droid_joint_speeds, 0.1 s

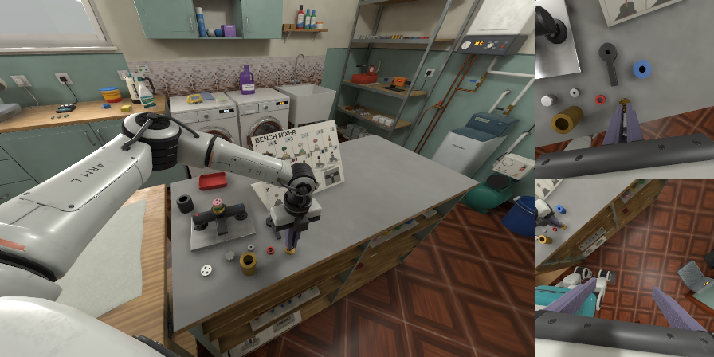R joints 10 132 23 109 -39 102 -150, 290 -332 431, 0 0 -100, 0 -100 0, 128. L joints 94 21 -112 89 -86 70 -73, 473 86 48, -1 1 -100, 64 -76 -1, 7. Torso joints 376. Base. Head 22 38. Camera 150 33 558, 73 30 -61, 38 -93 0

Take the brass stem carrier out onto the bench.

[-0.01, 0.00, 0.00, -0.01, -0.01, 0.00, -0.01, 0.00, 0.00, -0.01, 0.00, -0.01, 0.01, 0.00, -0.01, 0.80, 0.000, 0.000, 0.000, 0.00, 0.00, 0.00]
